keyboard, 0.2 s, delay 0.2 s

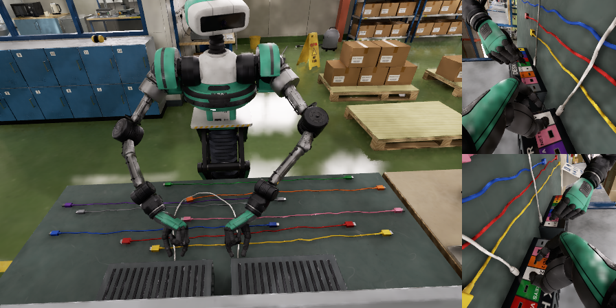R -201 732 472, 2 72 -70, 100 0 2, 12, tips 15 28 124, 15 66 126, 6 44 74, -10 41 66, -21 39 59. L -3 737 470, 2 70 -71, 100 -1 3, 11, tips 16 -29 125, 15 -66 126, 7 -44 67, -10 -41 60, -21 -40 55. Base. Camera 795, -2 59 81, 100 3 0

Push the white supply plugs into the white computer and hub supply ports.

L> index 0 1 0 middle -1 0 2 little 0 0 1
